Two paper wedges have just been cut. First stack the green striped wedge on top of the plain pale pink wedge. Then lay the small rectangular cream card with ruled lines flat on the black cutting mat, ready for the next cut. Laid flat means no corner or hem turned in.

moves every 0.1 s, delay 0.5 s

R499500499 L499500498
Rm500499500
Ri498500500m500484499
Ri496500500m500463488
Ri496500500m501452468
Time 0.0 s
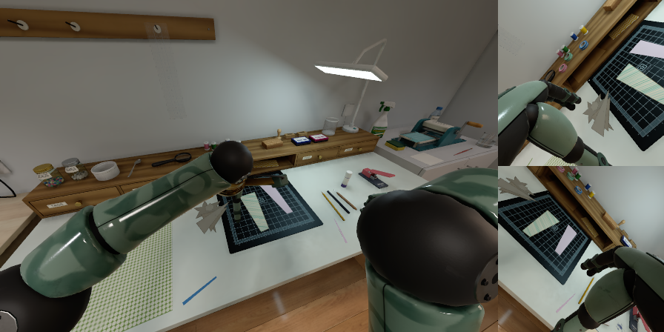C535 R573575303500600500469500595080t513490603i518589604m503590605e532528266 L492574320500600500531500405081t513510603i518411604m503411605e458542261

Ri497500500m502462462
Rm502482471
hold
Rm500498494
Rt500501500m500500496
R495503503502500500500t500509501i499492501m500500497e496504507
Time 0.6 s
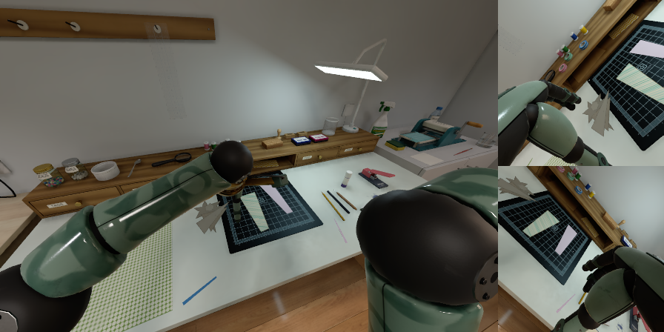C535 R573575304500600500469500595065t513490603i514589604m504547587e532528267 L492574320500600500531500405081t513510603i518411604m503411605e458542261

R488509510504500501500t500512501i499489501e490508513
R481515518506500502500t500515501i500487501e487510513
R475520524508500503500t500513500i500487500
R471522527509501504500t500512500i500487500
R470523528510501504500t500513500i500488500e487507505
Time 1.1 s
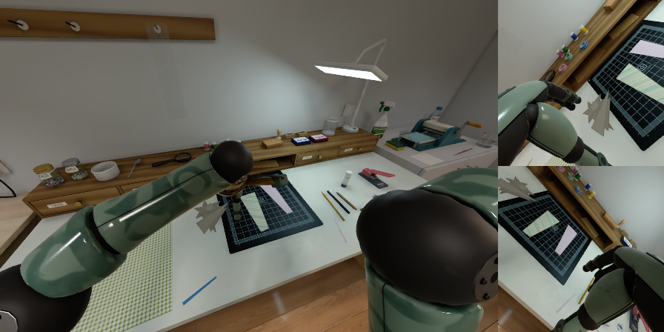C535 R573575304500600500469500595059t513490603i513589604m505537564e532528267 L492574320500600500531500405081t513510603i518411604m503411605e458542261

R471524529510500504500t500508500i500491500e494502500
R470524528510500504500t500504500i500497500m500500499e501499499
R469523528511501504500t500499500i500497500e501501503
R469523528511501504500t500502500i500496500e503503509
R468524528510500504500t500504500e507505514
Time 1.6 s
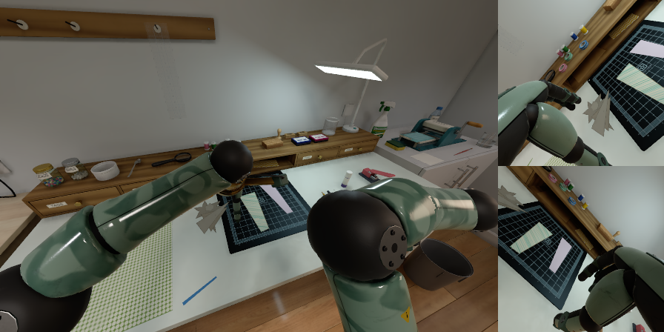C535 R561585317495599514470486594030t513509604i513568605m505537563e525533271 L492574320500600500531500405081t513510603i518411604m503411605e458542260

R468525528510500504500m500500501e508508518
R468524527510500504500t500504499i500496499m500500499e507513522
R467524527510500504500t499500500i500499500m500500501e503518525
R467525527511500504500t500501500e494526527
R468526526511500504500i500501500m500500501e493532527
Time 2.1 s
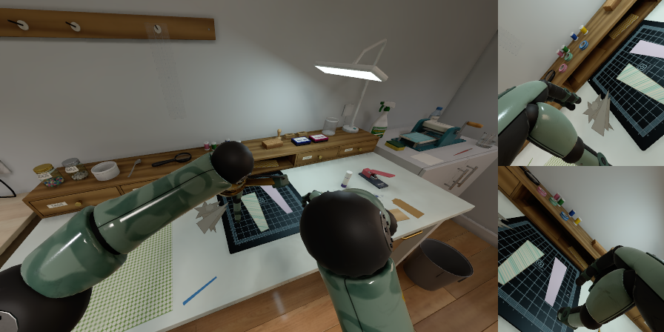C535 R544599334488594532473466590020t513515605i513561605m505537562e523534273 L492574320500600500531500405081t513510603i518411604m503411605e458542260

R470528524510501504500i500501500e494535526
R473530522510501504500e493540524
R477530518510500503500
R482528514508500503500
R487524510507500503500
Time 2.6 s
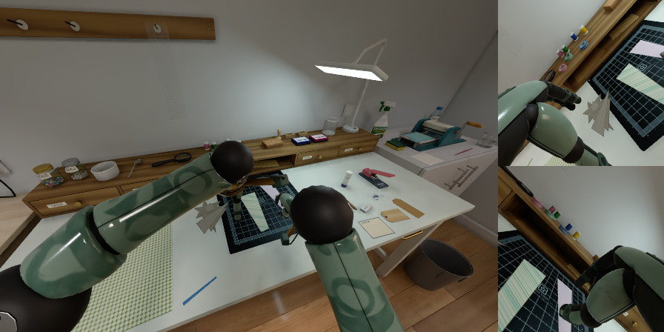C535 R526613350482586548476449583016t513519604i513558605m505537562e524542284 L492574320500600500531500405081t513510603i518411604m503411605e458542260

R491520506505500502500
R495512503503500501500
R498504500
R499500499
hold
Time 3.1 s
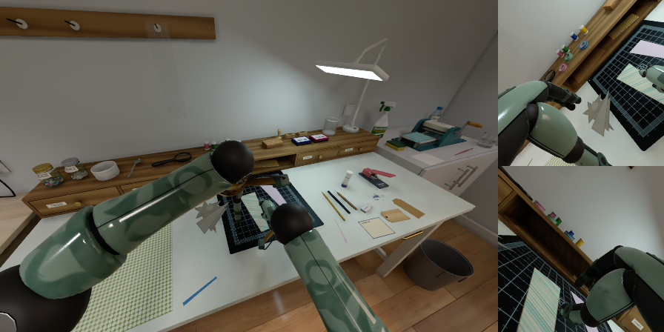C535 R514629361478576561481435574015t513520604i513559605m505537563e521561294 L492573320500600500531500405081t513510603i518411604m503411605e459542260

hold
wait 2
R499499498
hold
R499499498
hold
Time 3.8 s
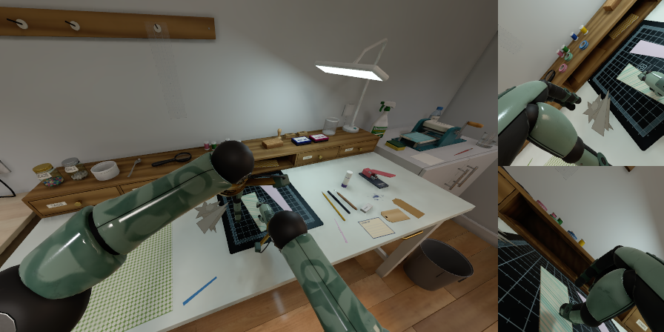C535 R512633363477573564482432571015t513520604i513559605m505537563e520569297 L492573320500600500531500405081t513510603i518411604m503411605e458542260

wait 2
R500501498
R500503498
R500504499
R499504499
R499504498
R500504498
R500505499
R499505499t500496501
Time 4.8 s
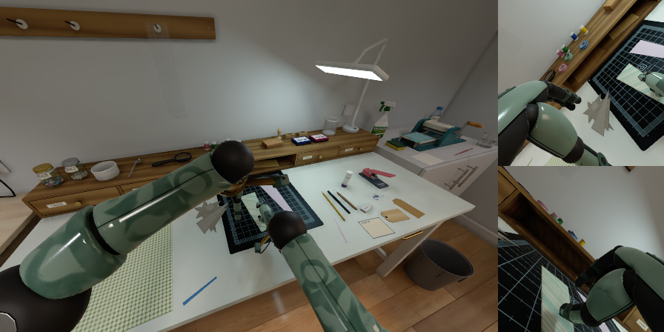C535 R512634362477573564482432571015t513520604i513559605m505537563e520570297 L492573320500600500531500405081t513510603i518411604m503411605e458542260

R500500500t499494501
R500499500t499492501
Rt499492501
Rt499492501
Rt499491501
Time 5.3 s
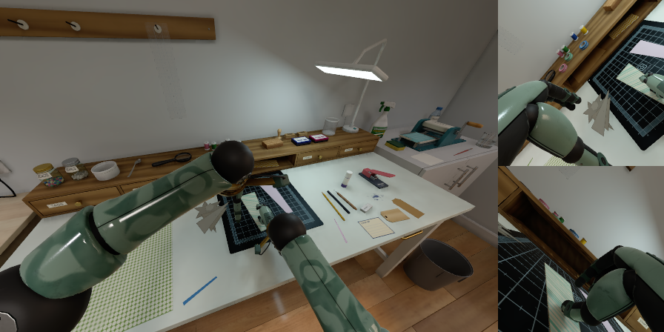C535 R512636363477573564482432571011t513524604i513559605m505537563e521572298 L492573320500600500531500405081t513510603i518411604m503411605e458542261

hold
Rt499490501
R502501491
R506501482t499489502
R514502470
R522502460t499489502
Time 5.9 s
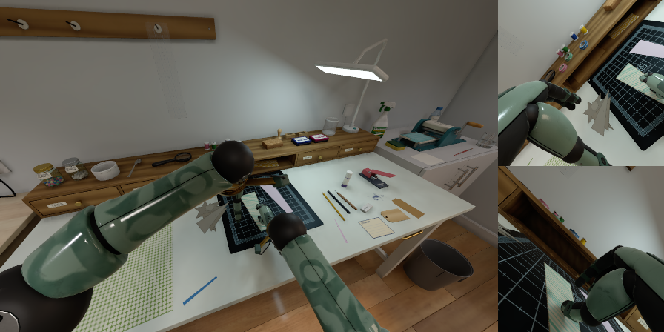C535 R512636363477573564482432571012t513523604i513559605m505537563e521572298 L492574320500600500531500405081t513510603i518411604m503411605e459542260

R528502457
R530503459t498488501
R527505466t498488501
R524506473t498487501
R526506474
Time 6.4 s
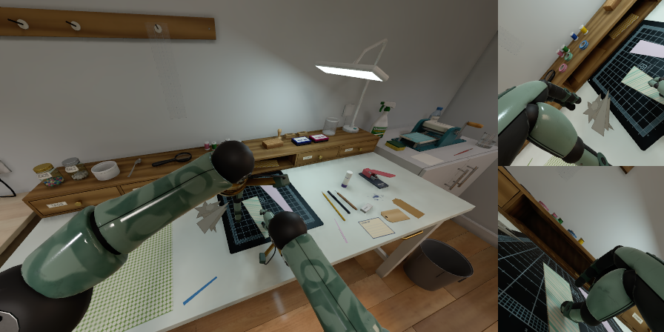C535 R517636353477573564482432571013t513522604i513559605m505537563e521570297 L493574320500600500531500405081t513510603i518411604m503411605e459542260

R529504472t498487500
R527504475t497486500e543507510
R521503482t497485500e559497508
R518501485t496483501e553496502
R517502485t496483501e545498498
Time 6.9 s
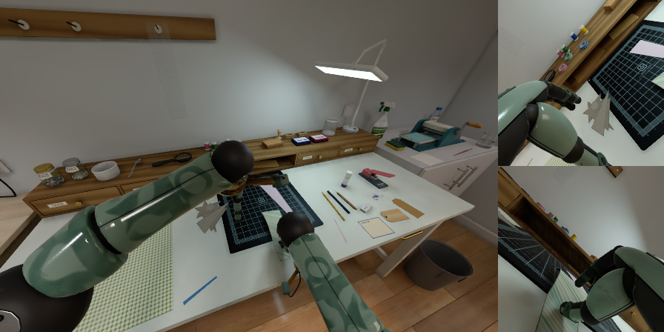C535 R531636335476573564482432571014t513521605i513559605m505537563e526573300 L492574320500600500531500405081t513510603i518411604m503411605e459542261

R518502485e540500495
R518502484e535502493
R513502488t497483501e526502493
R507501494t497483501e515500495
R504496497500500499500e507494497
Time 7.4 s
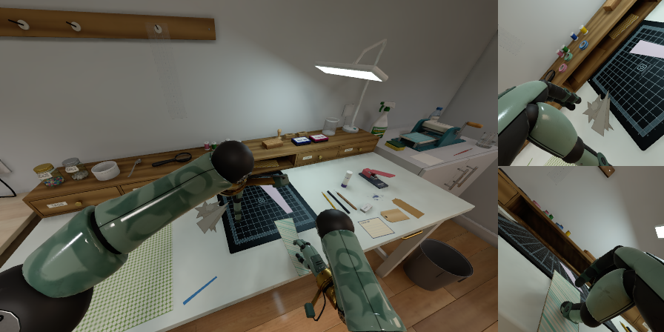C535 R543637324477573564482432571014t513521604i513559605m505537563e547576304 L492574320500600500531500405081t513510603i518411604m503411605e459542261

R502492498e504491497
R500493499e503493497
Rt499493500
Rt499498500
R499500498
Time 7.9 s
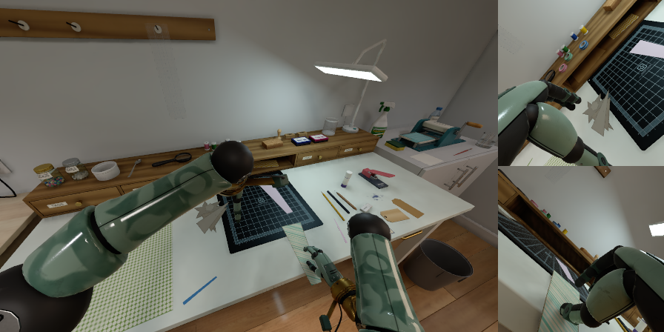C535 R550636319477573564482432571016t513519604i513559605m505537563e563575301 L492574320500600500531500405081t513510603i518411604m503411605e458542261

Rt500503500
Rt501505500
Rt502507500
Rt502509500
hold
Rt501505499
R502498490501501501500e511503496
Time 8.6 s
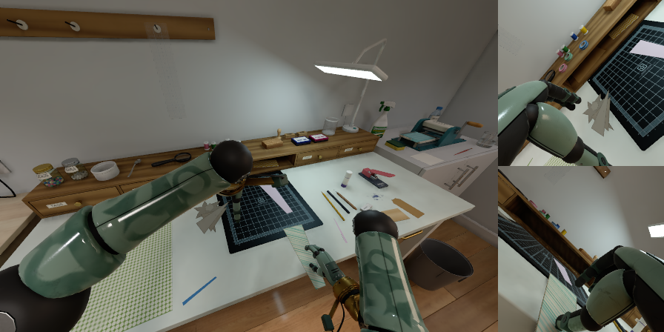C535 R550634319477573564481432571027t510508605i513559605m505537563e564572300 L492573320500600500531500405081t513510603i518411604m503411605e458542260

R507496473504502501500e539509483
R509496463506503502500e554515472
R508499465505503502500e546520468
R507503469504503501500e537519467
R506505471504503501500e534518462
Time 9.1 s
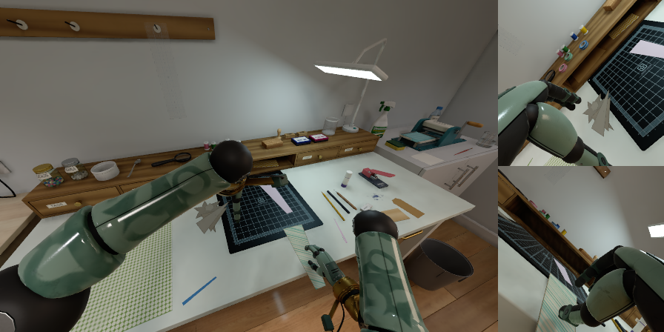C535 R550634319477573564481432571017t512518605i513559605m505537563e564572300 L492573320500600500531500405081t513510603i518411604m503411605e458542260

R503507475504502502500e532517453
R501510485504502502500e531510441
R502510493504502501500e526507429
R502510495504502500500e515511418
R500513499504502500500e503518431
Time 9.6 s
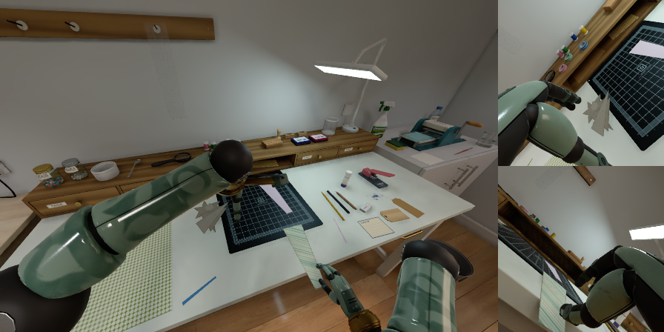C535 R554633303479567571487426566016t512519604i513559605m505537563e586580286 L492573320500600500531500405081t513510603i518411604m503411605e457542260

R498514506504503501500e494525462
R495510517504503502500e493525488
R493504527e495518503
R494501523
R497499510500500500500
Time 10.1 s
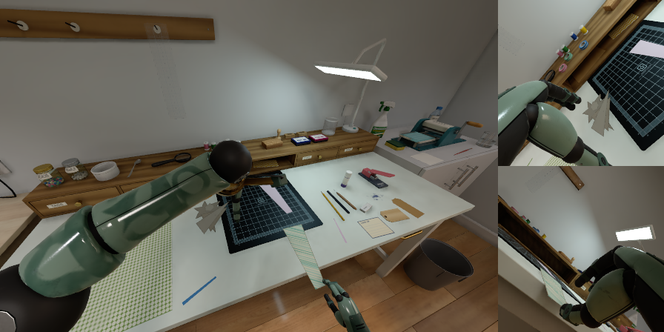C535 R556637296482561577492421560016t512519604i513559605m505537563e601588249 L492574320500600500531500405081t513510603i518411604m503411605e457542261

hold
hold
hold
hold
R500501499
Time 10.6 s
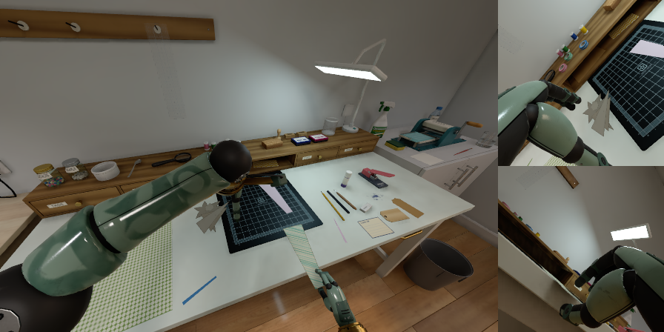C535 R554642306484556581496417556016t512519604i513559605m505537563e598599241 L492574321500600500531500405081t513510603i518411604m503411605e457542261

R500501499
hold
hold
R499498499t500503500i500496500
R499496499
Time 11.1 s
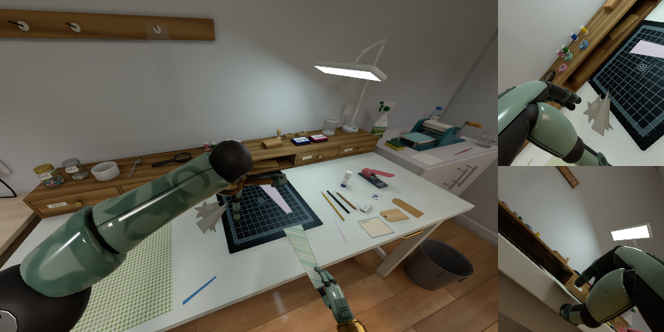C535 R554641307484556581496417556016t512519604i513559605m505537563e598599241 L492574321500600500531500405081t513510603i518411604m503411605e457542261

R499493499t500504500i500496500
R500491498t500504500i500496500
R500490498i500496500
R499490498t500503500i500496500
R499489499t500503500i500495500
R500488499t500503500i500495500
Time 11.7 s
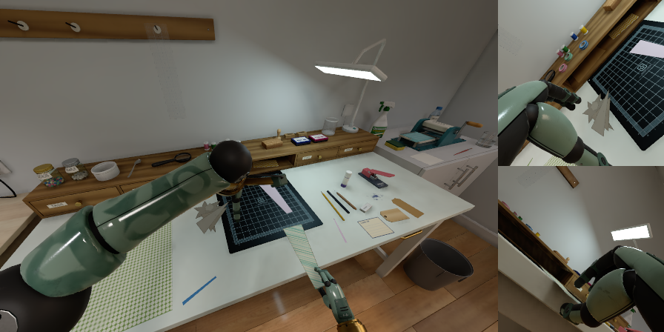C535 R554641307484556581496417556013t513521604i513557605m505537563e598598241 L492574321500600500531500405081t513510603i518411604m503411605e457542261

R502488500t500504500i501495500
R505487502t500504500i501495500
R512486505t500504500i501495500
R519485508t500504500i500495500
R520483510t500504500i501495499
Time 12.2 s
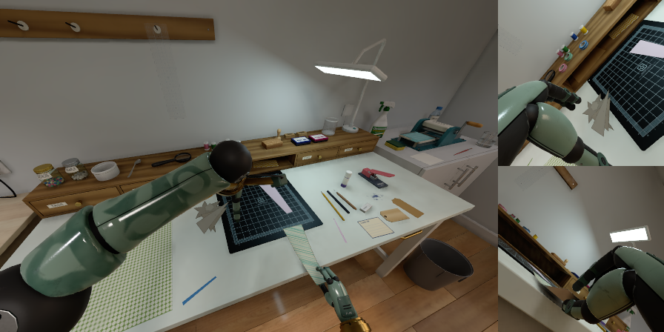C535 R554635306484556581496417556006t513525604i513551605m505537563e600593244 L492574321500600500531500405081t513510603i518411604m503411605e457542261

R519481511t500504500i501495498
R517479513t500504500i501495498
R516476515t500506500
R513472519501499500500t500506498i500494498m500500499
R510468523501498500500t501508498i501494498m500500498
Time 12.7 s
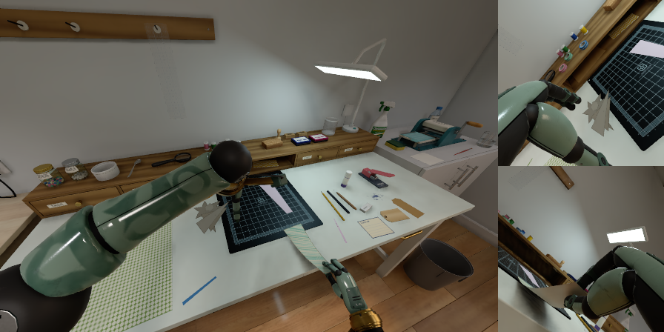C535 R559628309484556581496418557000t513530604i514545606m505537563e601584243 L492574320500600500531500405081t513510603i518411604m503411605e457542261

R505464527502497500500m500500497
R499461531502497500500
R490463534501497500500m500500497
R482468535501497500500
R477478539502496500500m500500498
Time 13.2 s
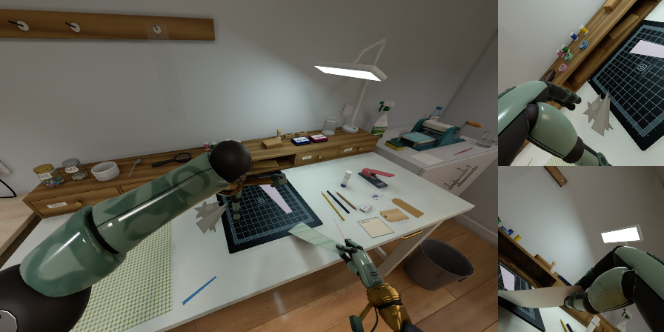C535 R569616318483556581495418556000t512531606i514540605m505537562e600576235 L492574321500600500531500405081t513510603i518411604m503411605e457542261

R474487542502496500500
R473494543502497500500
R473498544501497500500
R473500544501497500500
R472500544502497500500
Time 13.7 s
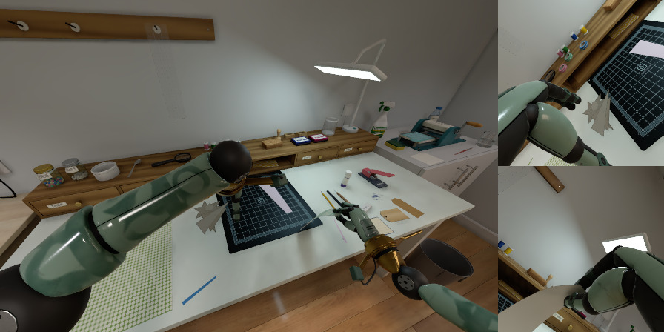C535 R566597336478556580492417556000t513531606i515540605m505537558e601574242 L492574321500600500531500405081t513510603i518411604m503411605e457542261

R472500544502496500500
R472500543501496500500
R473499542501497500500
R474499539501497499500e461520536
R478498532501498499500e461524528
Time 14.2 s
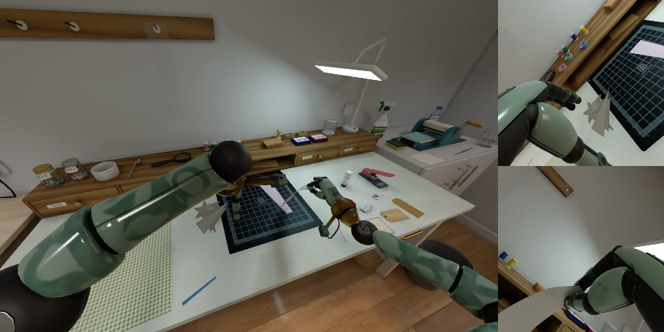C535 R553594360471555579488416554000t513531606i515540605m505537558e598580267 L492574320500600500531500405081t513510603i518411604m503411605e457542260

R483500525501499499500e460527523
R486501520501499499500e457525518
R489502515500499500500e459516515
R492501508
hold
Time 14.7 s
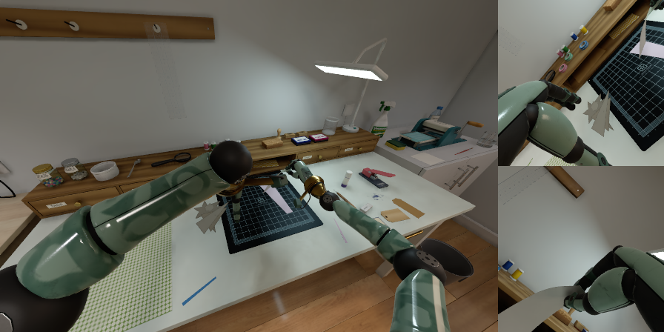C535 R539594384465553577485415551000t513530606i515540605m505537558e582588289 L492574320500600500531500405081t513510603i518411604m503411605e457542260

hold
hold
R499498496
hold
hold
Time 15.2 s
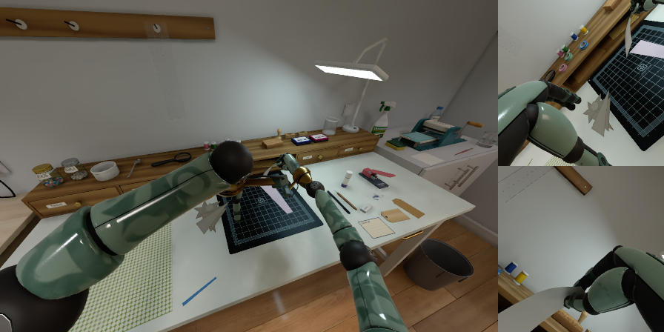C535 R532595395463553576483415551000t513531606i515540605m505537558e563597297 L492574320500600500531500405081t513510603i518411604m503411605e458542259

hold
hold
hold
hold
hold
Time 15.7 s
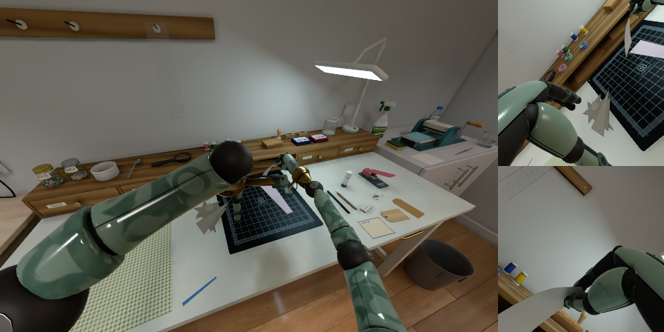C535 R532595396463553577483415550000t513531606i515540605m505537558e563597297 L492574320500600500531500405081t513510603i518411604m503411605e457542260

hold
R504505492500501500500
R509514488500502500500
R511521485
R510525483500501500500
